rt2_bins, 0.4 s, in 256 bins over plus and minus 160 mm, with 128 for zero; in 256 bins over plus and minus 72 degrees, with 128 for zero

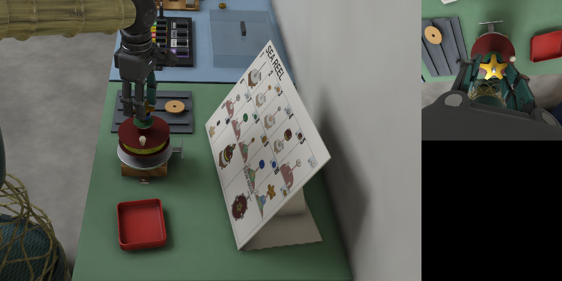R 585 82 181, 0 -1 -100, -7 -100 1, 49. Camera 926 -758 881, -15 73 -67, 97 25 6

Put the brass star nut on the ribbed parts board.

0 129 123 129 129 128 213 165
